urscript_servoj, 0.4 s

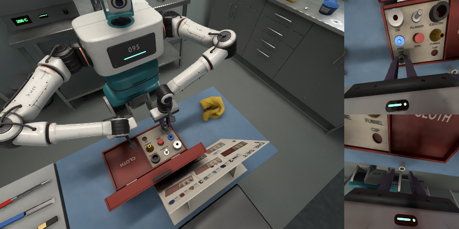R joints 90 48 -110 119 -71 81 -110, 245 -184 60, -50 3 -87, -6 -100 0, 49. L joints 99 12 -115 111 -89 66 -87, 344 15 47, 0 0 -100, -6 -100 0, 21. Torso joints 364. Base. Camera 697 -199 783, -45 32 -83, 56 83 2
servoj([1.5648, 0.8345, -1.9272, 2.0832, -1.2461, 1.4144, -1.9276]) # right
rq_move(157) # right
servoj([1.7339, 0.2136, -2.0027, 1.9311, -1.5543, 1.1455, -1.5179]) # left
rq_move(212) # left
set_torso([0.364])
set_base([0.000, 0.000, 0.0000])

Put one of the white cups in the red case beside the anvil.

servoj([1.7135, 0.2064, -2.0193, 1.9234, -1.5790, 1.1320, -1.5099]) # left
rq_move(255) # left
set_base([0.000, 0.000, 0.0002])
